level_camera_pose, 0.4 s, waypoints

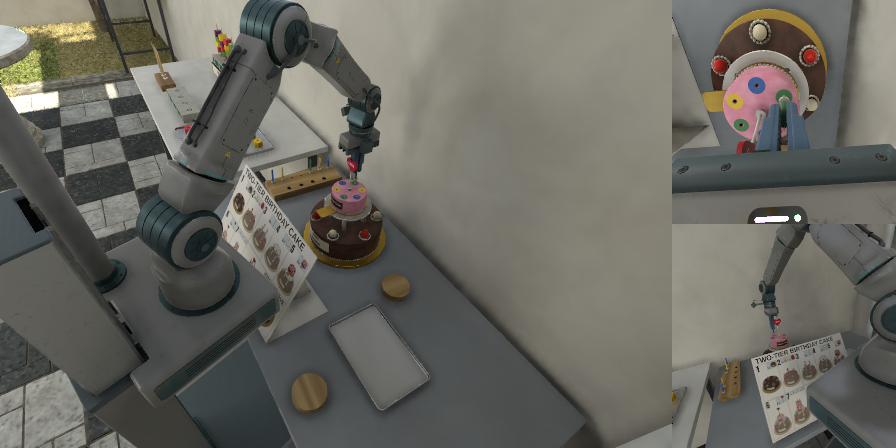R 96 616 872, 0 100 0, 84 0 54, 6. Base. Camera 882, 4 70 71, 100 -6 0
R524654468500600500584500554006 B500500500

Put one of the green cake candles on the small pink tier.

R524656468
